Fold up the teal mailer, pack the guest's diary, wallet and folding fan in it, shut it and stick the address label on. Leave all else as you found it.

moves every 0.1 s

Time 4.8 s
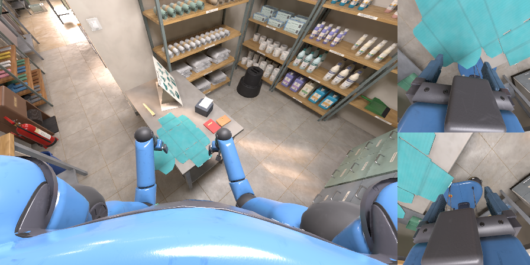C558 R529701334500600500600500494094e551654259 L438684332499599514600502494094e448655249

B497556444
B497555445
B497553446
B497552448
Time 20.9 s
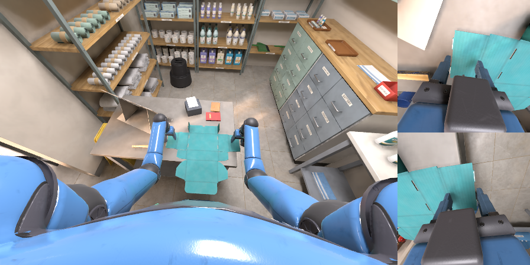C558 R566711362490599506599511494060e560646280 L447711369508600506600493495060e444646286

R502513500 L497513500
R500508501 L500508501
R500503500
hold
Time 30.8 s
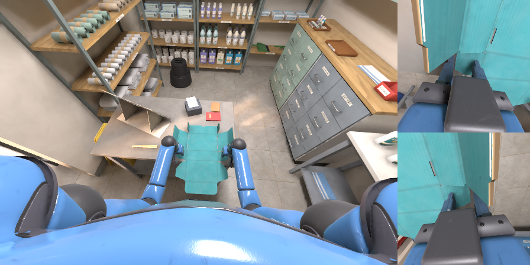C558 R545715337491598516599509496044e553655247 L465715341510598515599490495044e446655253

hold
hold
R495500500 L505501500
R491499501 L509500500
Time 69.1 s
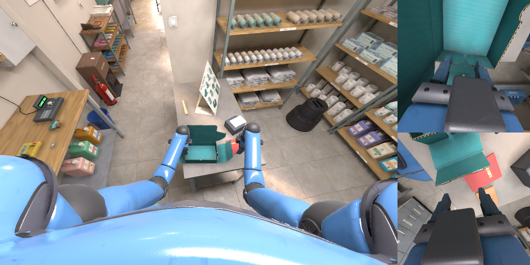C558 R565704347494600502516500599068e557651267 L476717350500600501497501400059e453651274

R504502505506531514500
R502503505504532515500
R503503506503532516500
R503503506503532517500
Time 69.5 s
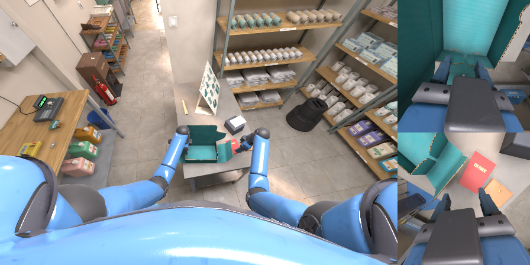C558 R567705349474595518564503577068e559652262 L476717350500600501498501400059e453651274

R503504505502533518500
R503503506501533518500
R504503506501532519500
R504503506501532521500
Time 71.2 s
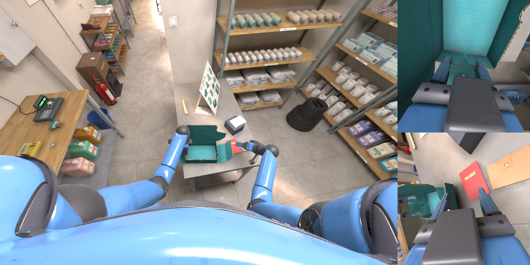C558 R570707354458574553587550499068e559654252 L476717350500600501498501400059e453651274

R495512501
R491524502500499500500
R490528502
R489526502500499500500
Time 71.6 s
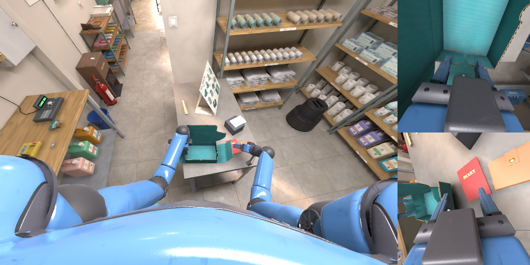C558 R567716354458574553587550500068e559654253 L476717350500600501498501400059e453651274

R482516501500499502500
R474504500500500504500
R469498500
R467495500
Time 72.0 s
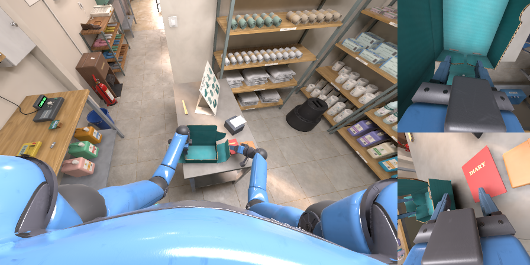C558 R559719354455572553585553500068e557655251 L476717350500600501498501400059e453651274

R465495500
R462496500
R460498500
R460500500
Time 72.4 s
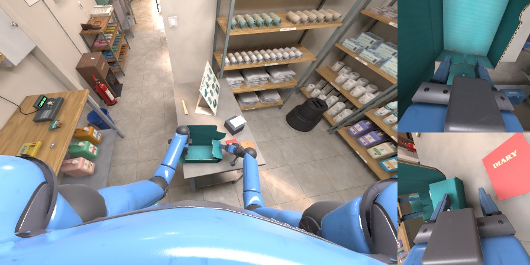C558 R541716354455572553585553500068e554655247 L476717351500600501498501400059e453651274

R465500500
R471498500
R476499500500499498500
R479500500500499495492
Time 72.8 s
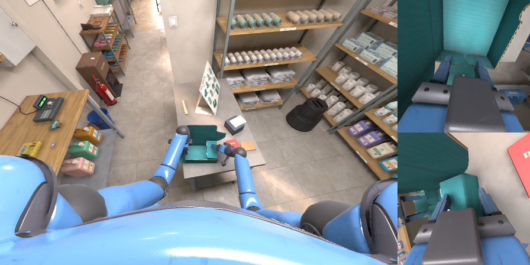C558 R529715354455572553585553500068e553655245 L476717350500600501498501400059e453651274

R487502500500500490500
R495503501500500485485
R499505501499500483500
R500505501499500483485
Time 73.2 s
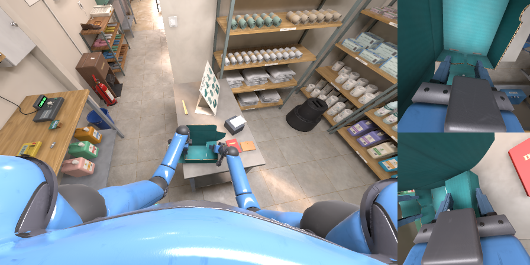C558 R525717354472580553594534500054e552655245 L476717350500600501498501400059e453651274

R499506501500500484500
R498507501500499484494
R499508501500499484500
R498509501500500485497
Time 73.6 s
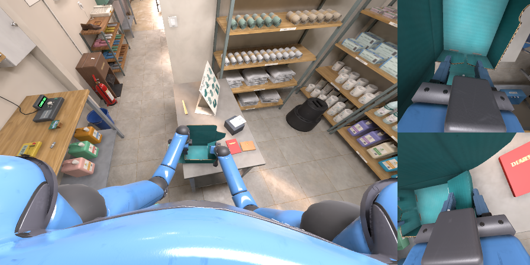C558 R525719354493584553600508501043e551655247 L476717350500600501498501400059e453651274

R499512501499500491500
R499517501499500498497
R499520500
R499522499
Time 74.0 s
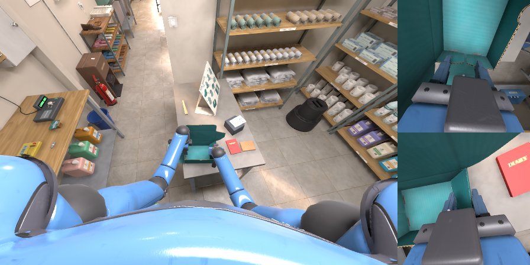C558 R526724354500585553600500500039e550655250 L476717350500600501498501400059e453651274

R499518500
R500515499499500500485
R502511499
R503510499499500501490
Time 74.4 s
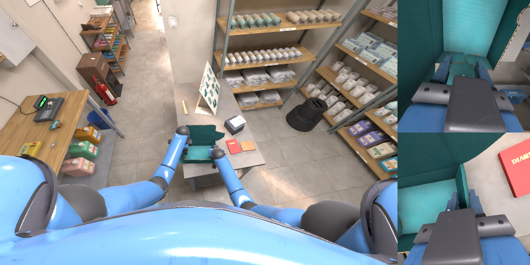C558 R527728354500584554600500501027e549655250 L475717350500600501498501400059e453651274

R505509499499501500490
R506508499499501499490
R505506499499500499490
R503505499499500500492
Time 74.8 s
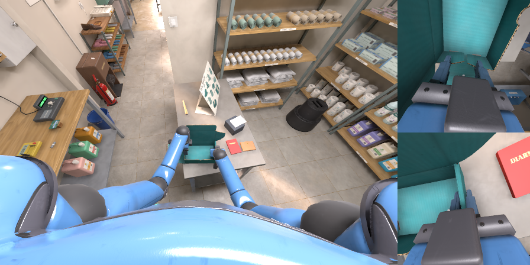C558 R529729354499584554600500501014e550655250 L476717350500600501498501400059e453651274

R502504499499500500493
R502502499499500499493
R502501499499500499493
R502500499
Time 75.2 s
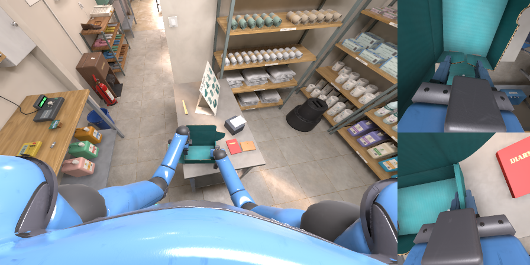C558 R529728354499584554600500501013e550655249 L476717350500600501498501400059e453651273

R502500499
hold
hold
hold
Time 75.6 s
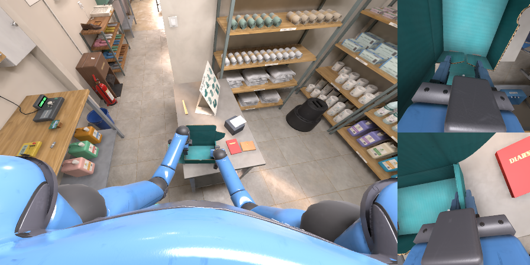C558 R529728354500584554600500501012e550655249 L476717350500600501497501400059e453651273

hold
R502506500499500500508
R502511500
R502515500
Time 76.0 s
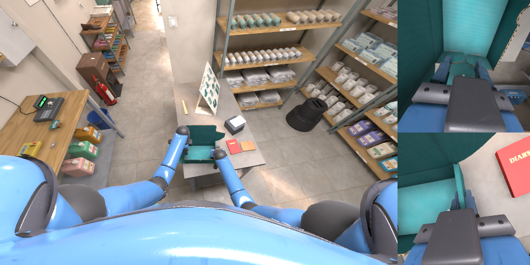C557 R529729354500584554600500501012e550655250 L476717351500600501497501400059e453651274

R502520500499500499500
R502523500499500498508
R502523499
R502521500500500499508
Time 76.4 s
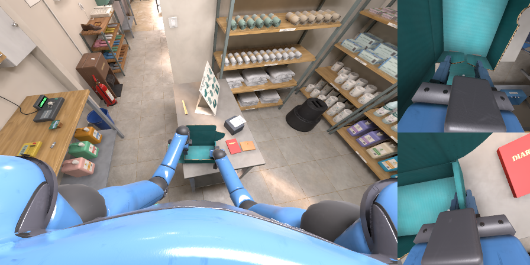C557 R529731354500585552600499501014e550655253 L476717351500600501497502400059e453651275

hold
hold
hold
hold
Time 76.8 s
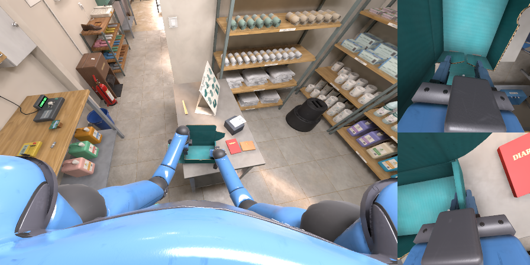C557 R529731354500586551600499501014e550655253 L476717351500600501497502400059e453651275

R502512501503501500490 L497497496498498500500
R502507501503501501500 L494484494498497500509
R502506501 L487472499
L479470500500497499500
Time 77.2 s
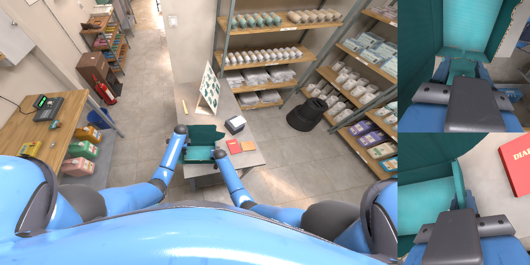C558 R529731352500586551600500501014e550655250 L474712348500600500500500400060e452652271

L474483500501489495500
L472498502501481490500
L473506503501475487500
L475507504501471486500
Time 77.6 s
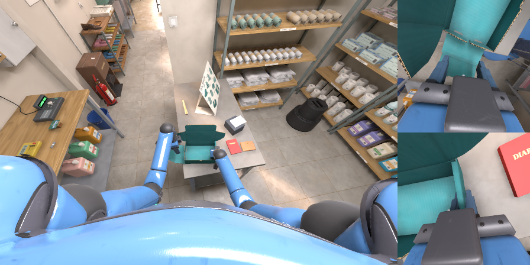C558 R529731353500586551600500501013e550655251 L461707348513599503526500403068e447653267

L476506504501470486500
L477505504501470485500
L477506504501469485500
L476506505501469485500
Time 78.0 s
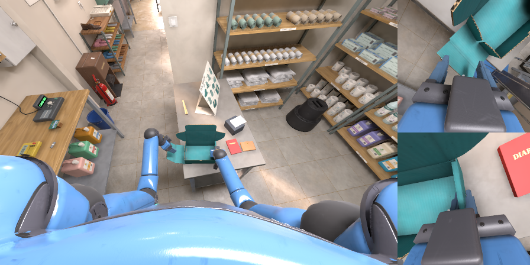C558 R529731353500586551600500501013e550655251 L451709350531594515566490425068e443654262

L476505506501469484500
L475505506500468483500
L474505506500468483500
L474505505501468483500
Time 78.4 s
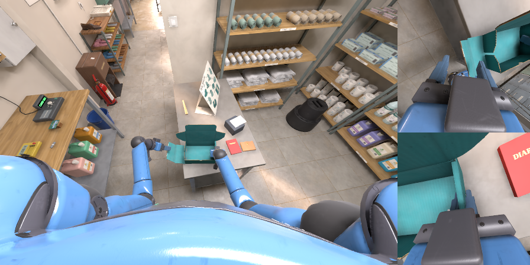C558 R529731353500586551600500501013e550655251 L440711352542584534588470464068e442655257

L474505506501467482500
L475505506501470483500
L485503503501481490500
hold
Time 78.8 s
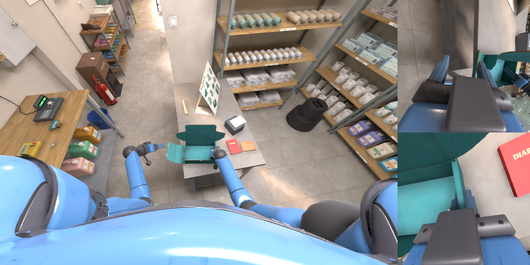C558 R529731353500586551600500501013e550655251 L430712354542573553587450500068e442655253

hold
hold
L500501501
hold
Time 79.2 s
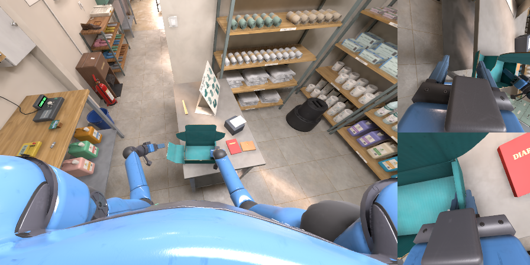C558 R529731353500586551600500501013e550655251 L430712354542573554587450500068e442655253

L499506502
L498516502
L497523503
L497524503
